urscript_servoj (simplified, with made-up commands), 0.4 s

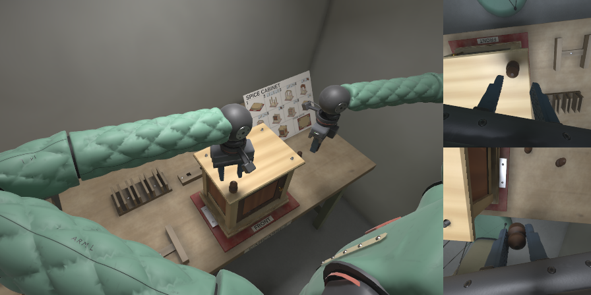R joints 73 69 -79 141 82 -92 -127, 492 -273 302, -1 0 -100, 32 -95 0, 27. L joints 106 43 -104 137 95 -80 74, 504 91 371, 0 0 -100, 32 95 0, 44. Torso joints 736. Base. Camera 128 362 998, 57 -36 -74, -53 -85 1
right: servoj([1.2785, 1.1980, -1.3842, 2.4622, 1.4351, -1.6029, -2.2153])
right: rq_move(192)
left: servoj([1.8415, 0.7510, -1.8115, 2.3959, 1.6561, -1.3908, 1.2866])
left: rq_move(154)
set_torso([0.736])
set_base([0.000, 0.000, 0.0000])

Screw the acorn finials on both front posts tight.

right: servoj([1.3590, 0.9964, -1.3857, 2.4690, 1.4996, -1.6690, -2.4513])
right: rq_move(255)
left: servoj([1.8318, 0.7293, -1.8270, 2.4102, 1.6311, -1.3712, 1.4816])
set_base([0.000, 0.000, -0.0001])
